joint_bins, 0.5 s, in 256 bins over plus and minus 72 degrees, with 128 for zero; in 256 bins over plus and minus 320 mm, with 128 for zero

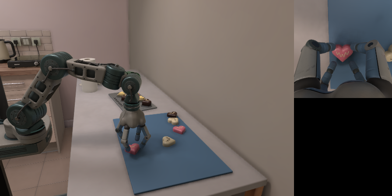R joints 60 -37 32 78 0 71 18, 557 -321 46, 0 0 -100, 75 -66 0, 62, tips 0 -40 157, 40 0 157, 0 41 157, -41 0 157. Torso joints 577. Base. Camera 394 -1010 517, 29 89 -35, 95 -30 1

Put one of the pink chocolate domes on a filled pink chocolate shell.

133 121 131 129 128 123 130 80 128 130 128 125 128 128 128 125 128 130 128 128 128 128 128 128
